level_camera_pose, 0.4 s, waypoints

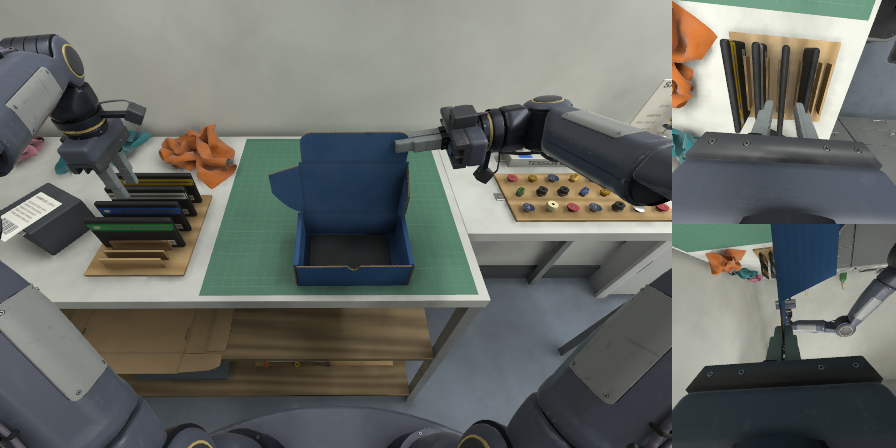R 111 321 458, -99 17 0, 0 0 -100, 2. L -400 413 457, 1 100 0, 0 0 -100, 30. Base. Head 0 49. Camera 1379, 0 75 66, 100 0 0
R528580364401517500500500400002 L400603364501600500500500400030 B500500500 E500500

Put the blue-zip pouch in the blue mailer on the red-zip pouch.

R528580364402518500500500400000 L398605365500600500500500400030
